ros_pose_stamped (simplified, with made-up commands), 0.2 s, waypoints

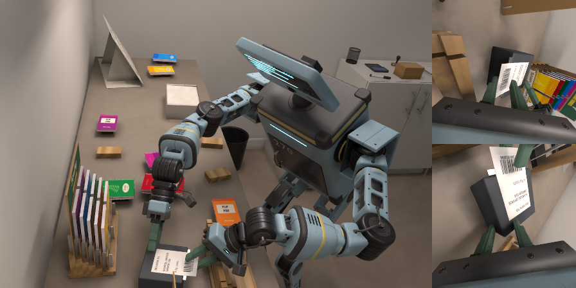R 770 63 71, 47 43 -77, 56 52 64, 40. L 720 180 88, 52 -49 -70, 50 -49 71, 26. Base. Camera 1179 687 882, -58 -61 -53, -76 64 10
right_pose: {position: {x: 0.7696, y: 0.0634, z: 0.0714}, orientation: {x: 0.377, y: 0.861, z: 0.313, w: 0.138}}
right_gripper: {position: 0.0398}
left_pose: {position: {x: 0.7198, y: 0.1801, z: 0.0877}, orientation: {x: 0.850, y: 0.359, z: 0.156, w: 0.352}}
left_gripper: {position: 0.0258}
base: {forward: 0.0000, left: 0.0000, turn_left: 0.000}

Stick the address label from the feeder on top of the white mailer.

right_pose: {position: {x: 0.7707, y: 0.0674, z: 0.0675}, orientation: {x: 0.377, y: 0.860, z: 0.315, w: 0.139}}
right_gripper: {position: 0.0369}
left_pose: {position: {x: 0.7204, y: 0.1802, z: 0.0931}, orientation: {x: 0.837, y: 0.354, z: 0.168, w: 0.382}}
left_gripper: {position: 0.0257}
base: {forward: 0.0001, left: -0.0001, turn_left: -0.001}
